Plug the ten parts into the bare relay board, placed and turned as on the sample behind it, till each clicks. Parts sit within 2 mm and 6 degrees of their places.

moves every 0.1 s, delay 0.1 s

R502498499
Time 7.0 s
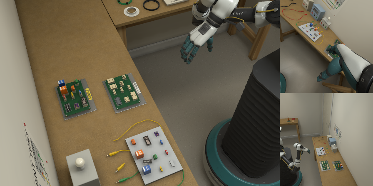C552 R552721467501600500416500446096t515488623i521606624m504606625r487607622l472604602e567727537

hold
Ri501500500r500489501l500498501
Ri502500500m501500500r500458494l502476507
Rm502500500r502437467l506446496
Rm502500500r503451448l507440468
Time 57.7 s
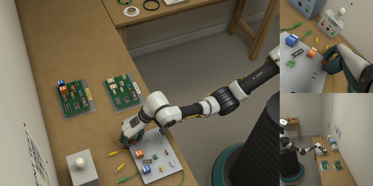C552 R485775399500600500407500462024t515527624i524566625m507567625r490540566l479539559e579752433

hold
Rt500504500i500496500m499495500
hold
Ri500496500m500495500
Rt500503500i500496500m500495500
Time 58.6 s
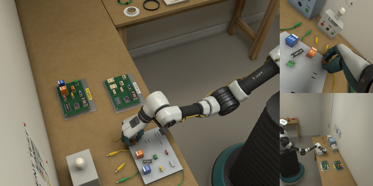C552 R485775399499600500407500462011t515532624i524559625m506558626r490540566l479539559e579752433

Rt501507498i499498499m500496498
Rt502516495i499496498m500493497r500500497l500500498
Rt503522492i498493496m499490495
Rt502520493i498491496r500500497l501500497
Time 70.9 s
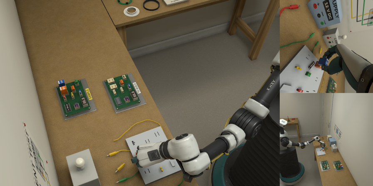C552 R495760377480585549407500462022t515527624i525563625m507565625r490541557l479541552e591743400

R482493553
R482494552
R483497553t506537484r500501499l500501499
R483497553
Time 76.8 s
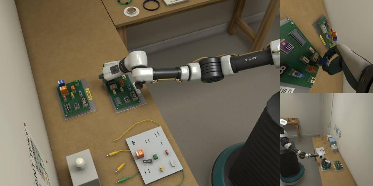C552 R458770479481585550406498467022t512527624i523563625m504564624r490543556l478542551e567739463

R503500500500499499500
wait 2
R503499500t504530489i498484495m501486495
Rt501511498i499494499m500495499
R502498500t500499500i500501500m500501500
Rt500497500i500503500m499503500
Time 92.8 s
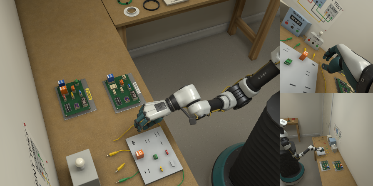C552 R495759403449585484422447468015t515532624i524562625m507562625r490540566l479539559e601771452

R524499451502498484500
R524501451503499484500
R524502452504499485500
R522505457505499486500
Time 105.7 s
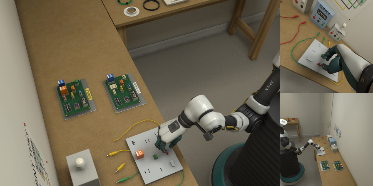C552 R518766387492600497408492462015t515532624i524561625m506562625r490540566l478539559e604766421

hold
R502500499
R501504500
R501509500
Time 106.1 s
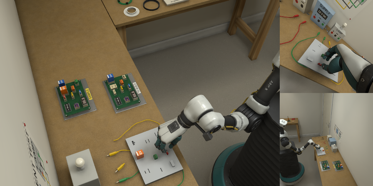C552 R518766387493600497408492462015t515532624i524561625m506562625r490540566l478539559e604766421

R501513500
R502515500500500501500
R502514500
R502511500
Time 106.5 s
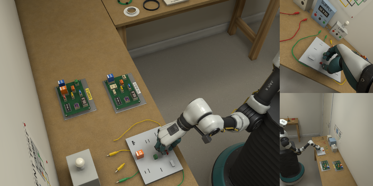C552 R518771387493600497408492462015t515532624i524561625m506562625r490540566l478539559e606768423

R501506500
R501503500
hold
hold
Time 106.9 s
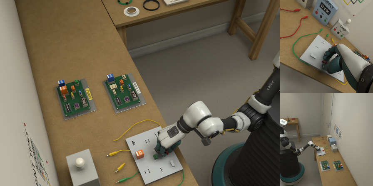C552 R519775387493600497408492462015t515532624i524561625m506562625r490540566l478539559e608769424

Rt500500501
hold
R501499500
R501500500
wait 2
Rt500506500i500496501m500495500
hold
R501501500t500507500i500495500m500495500
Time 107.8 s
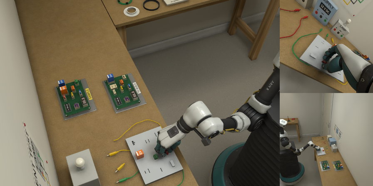C552 R519775387493600497408492462014t515533625i524561625m506561625r490540566l478539559e608769424

Rt500506500i500493500m500495500
Rt500506500i500494500m500495500
Rt500504499i500497499m500499500
Rt500510497i499496498m500497498r500500499
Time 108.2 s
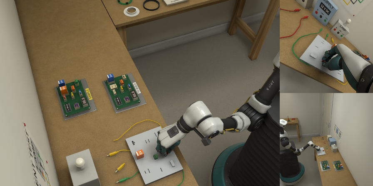C552 R519775388492600497408492462002t515538626i524555627m506556626r490540566l478539559e608769424

Rt501517493i498493496m499494496r500500497l501500497
Rt502521491i498491496m499492495
Rt502519492r500500497
R501499499r500500497l501501497
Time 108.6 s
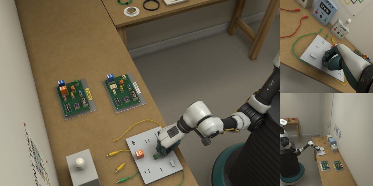C552 R519775388493600497408492462000t515540625i524554625m506555625r490540564l479539557e608769424

R501497499
R501491499r500500497l500501498
R501482500t502518493r500501497l500500498
R497475506
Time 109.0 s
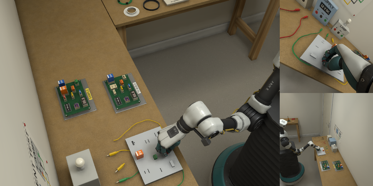C552 R518774387493600497408492462000t515540624i525554625m506555625r490540560l479540554e607769423

R489473516r500501498l500501498
R480475528
R474482537
R470488543500501500500r500501499l500501499
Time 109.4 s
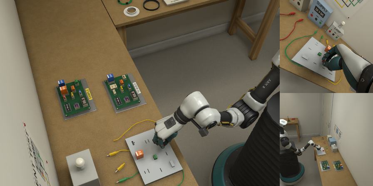C552 R514765393492600497408492462000t515541624i525554625m506556625r490541558l478541552e598766428

R468492545
R469495544
R469496543i497491496r499501499
R469498543
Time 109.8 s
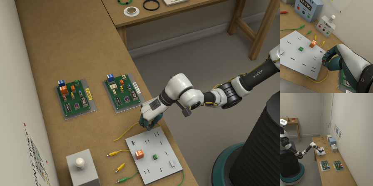C552 R501762412493600497408492463000t515541624i525554625m506556625r490542557l478542551e586761450

R469497544
R468498545
R468498544
R469499544
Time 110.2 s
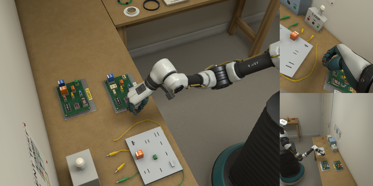C552 R487762430493600497408492463000t515541624i524555625m506555625r490543556l478542551e579753467

R470499544500501501500
R469500544
R468502544
R471506541
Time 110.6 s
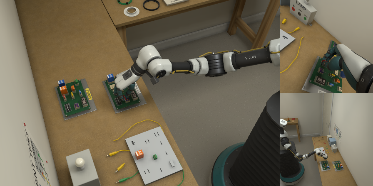C552 R474762449493600496407492463000t515541624i524555625m506555625r490543556l478542551e573743475

R475510536
R484515524
R493516511
R500513501
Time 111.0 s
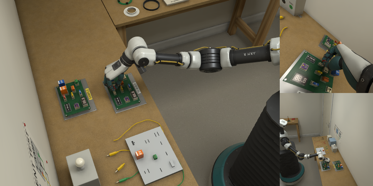C552 R463767463493600496407492464000t515541624i524555625m506555625r490543556l478542551e568735473

hold
hold
R502498499
hold
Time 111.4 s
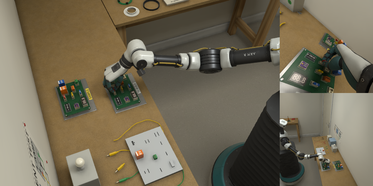C552 R462771464492600496407491464000t515541624i524555625m506555625r490543556l478542551e568736472

R502498500501501499500
R503498500501503499500
R503498499501503499500
R503499499
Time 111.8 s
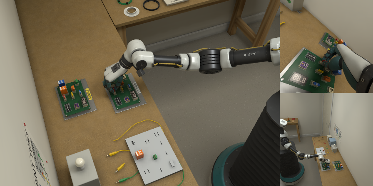C552 R463771464493600497407492465000t515541624i524555625m506555625r490543556l478542551e568736472

R502499499
R502500500
R502501500
R502501500
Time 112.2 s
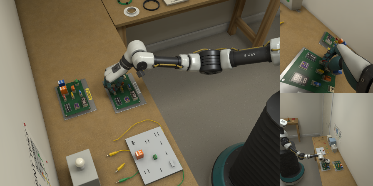C552 R463771464493600498406493466000t515541624i524554625m506555625r490543556l478542551e568736471

R502501500
hold
hold
R502502500500501499500t502520492i498490496m500491496
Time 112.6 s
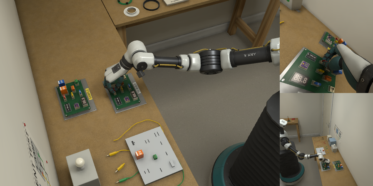C552 R463772464493600498406493466000t515541624i523554625m506555625r490543556l478542551e568736471

R502503500t503521492i498489496
R503504499t503521491m500490496
R503504499
R503505500m499490495
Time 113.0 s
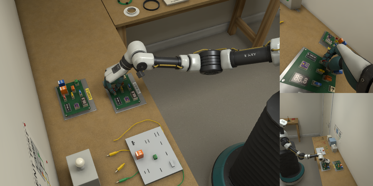C552 R463772464494600498406493467000t515541624i524554625m507556625r490543556l478542551e568736471

R502506500i497488495
R503507499
R503508499500500498500
R503507500
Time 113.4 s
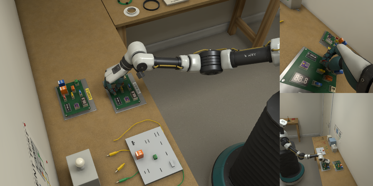C552 R463773464493600498406493467000t515541624i524554625m507555625r490543556l478542551e568736471

R503507499
R503507499501500499500
hold
R503502499500500500500
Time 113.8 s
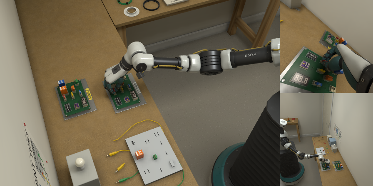C552 R463773464494600498406494468000t515541624i524554625m507555625r490543556l478542551e567736470

R503498499
R503498500
R503498499500500500500
hold
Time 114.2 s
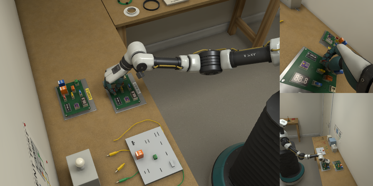C552 R463773464494600498406494468000t515541624i524554625m507555625r490543556l478542551e568736471

hold
Rt503516494i497492497m499492497
R502498500t501506498i499497499m500497499
Rt500499500i500501500m500501500
Rt500497500i501503500m500503500
Rt500495500i500505500m500505500
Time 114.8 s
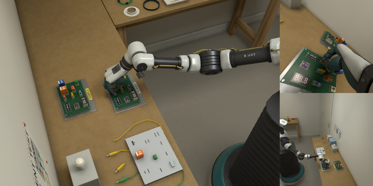C552 R463773464494600498406493468001t515540624i524555626m507557625r490543556l478542551e568737471

Rt500487500i501512500m500512500r500500503l501498502
Rt500489500i500510500m500508500r500499504l501497503
Rt500493500i499506500m499504500r500498507l501498506
Ri499501500
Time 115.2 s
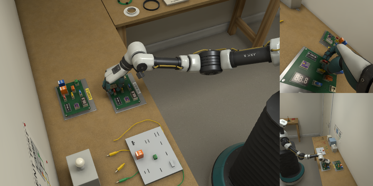C552 R463773464494600498406494468023t515529624i525566625m507567625r490542559l479540553e568737471

Rr500501503l500500503
Rr500500502l500500502
Rr500500502
R502497500l500500502
R502496500r500499501
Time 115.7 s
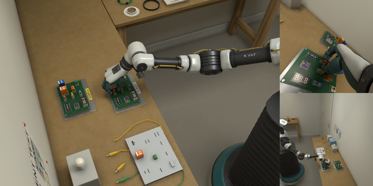C552 R463773464494600498406494468025t515527624i524567625m506567625r490541565l478539558e568737471

R502494499
R502486499
R503478497500500501500
R509474488501500506500
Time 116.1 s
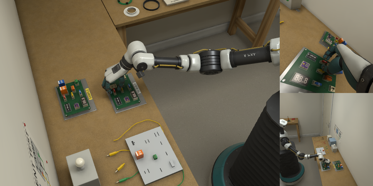C552 R463771464494600498406494468025t515527624i524567625m506567625r490540566l478539560e568736471

R516476477501500510500
R522481466500500513500
R527485457499499514500
R531491450499498515500
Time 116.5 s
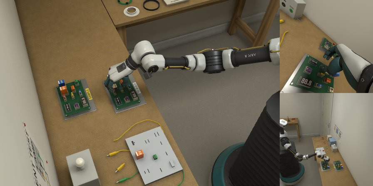C552 R467762456482598499407482468025t515527624i524567625m506567625r490540566l478539560e574743477

R532495447498498515500
R532498447496498515500
R531499449495498515500
R530499450494498511500
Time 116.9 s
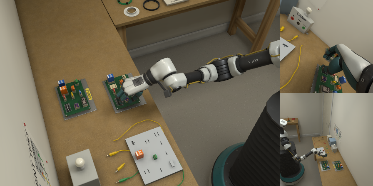C552 R479759435461592496414462466025t515527624i524567625m506567625r490540566l478539560e586756475

R530499449495498505500
R528499448497498496500
R526499449499498488500
R526498448500497484500
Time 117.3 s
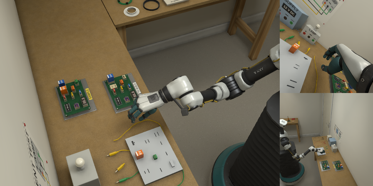C552 R490760414454588489418453467025t515527624i524567625m506567625r490540566l478539560e595767458

R526500448502498482500
R525503450504498482500
R523506454505499483500
R518510465506499483500
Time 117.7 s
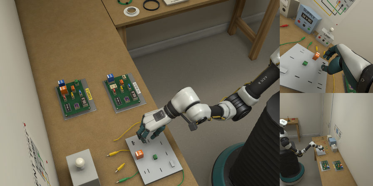C552 R501761392477597490410475464025t515527624i524567625m506567625r490540566l478539560e595765431

R510512479507499484500
R504510491506500488500
R501505497504500494500
hold
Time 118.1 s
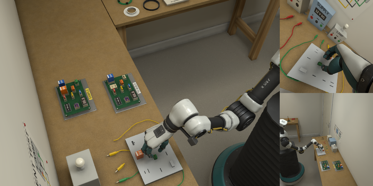C552 R507766383498600499408498462025t515527624i524567625m506567625r490540566l478539560e593758419

R502498500500500500500
hold
R501501500
R501505500
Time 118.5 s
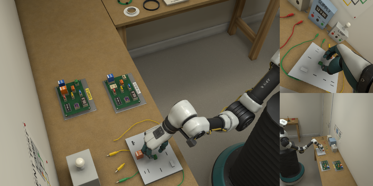C552 R507766382500600500408500462025t515527624i524567625m506567625r490540566l478539560e592758418

R501510500
R501513500
R501513499499501500500
R502511499
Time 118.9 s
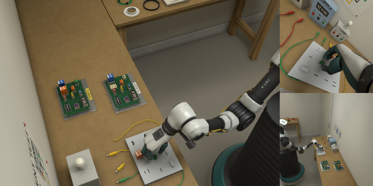C552 R507771382500600500408500462025t515527624i524567625m506567625r490540566l478539560e594759419

R502507500
R501504500
hold
hold
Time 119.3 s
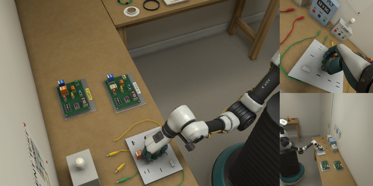C552 R507775382500600499407500463025t515527624i524567625m506567625r490540566l478539560e595761420

hold
Rt500505500i500495500m500495500
hold
R501499500t500505500i500494500m500495500
Rt500505500i500494500m500495500
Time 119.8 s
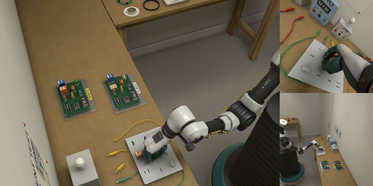C552 R507775382500600499407500463018t515530625i524563626m506563625r490540566l478539560e595761420

Rt500505500i500494500m500495500
Rt500505500i500494500m500495500
Rt500504499i499498499m500498499
Rt501511496i498496497m500496497r500501498l501500498
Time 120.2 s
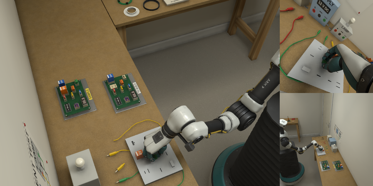C552 R507775382500600499407500463010t515533625i524558626m506559626r490540566l478539560e595761420

Rt502517494i498493497m500493496r500500497
Rt502518493i499491497r500500497l501501497
R501497500t502517494m499492497r500500497
R501495500r500500497l501501498
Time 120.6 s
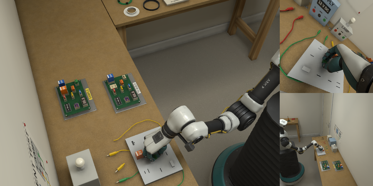C552 R507775382500600499407500463008t515535624i524558626m507559625r490540563l479539557e595761420

R501489499m499491496r500500497l500500498
R502481499
R499475507r500501497l500500498
R495472520
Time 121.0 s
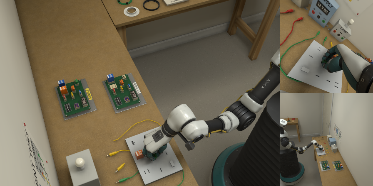C552 R507772382500600499407500463007t515535624i525557625m506558625r490540560l479540555e594760419

R489474535i497491497r500501498l500501498
R486481545
R484488552r500501498l500501498
R484493553
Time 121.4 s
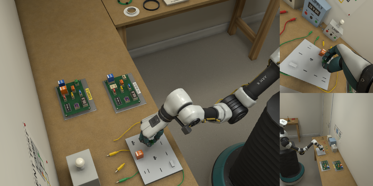C552 R502762395500600499407500463008t515535624i524558626m506558625r490541557l478541552e586758429

R484495553
R484496552
R484497554
R484498553
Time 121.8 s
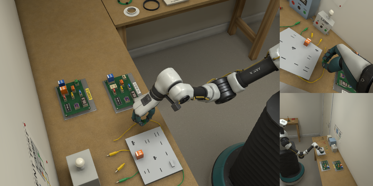C552 R495761417500600499407500463008t515535624i524558626m506558625r490542556l478541551e579756452

R483498554
R483498553
R483497554
R484498553
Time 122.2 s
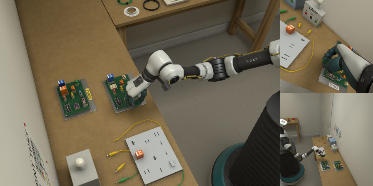C552 R488761439500600499407500463008t515535624i524558626m506558625r490542556l478541551e577748475

R484498553
R484499552501501501500
R483500553
R483501553
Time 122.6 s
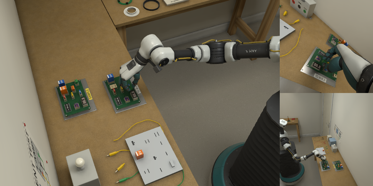C552 R481761461500600499407500463008t515535624i524558626m506558625r490542556l478541551e577738489

R485505550500500500500
R488510544
R492514530
R497516515
